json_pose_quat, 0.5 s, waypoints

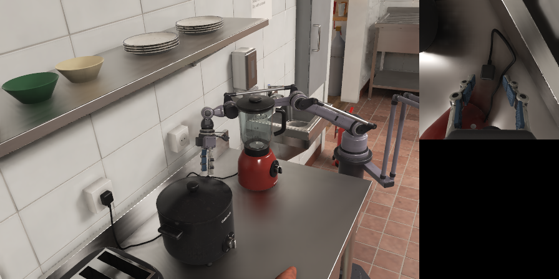R 692 29 975, 15 31 -94, 23 -93 -27, 59. Camera 887 1356 1820, -14 -87 -47, -97 21 -9
{"arm": {"position": [0.692, 0.029, 0.975], "rotation": [0.149, -0.979, -0.103, -0.093], "gripper": 0.059}}

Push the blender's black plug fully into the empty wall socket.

{"arm": {"position": [0.697, 0.041, 0.945], "gripper": 0.048}}
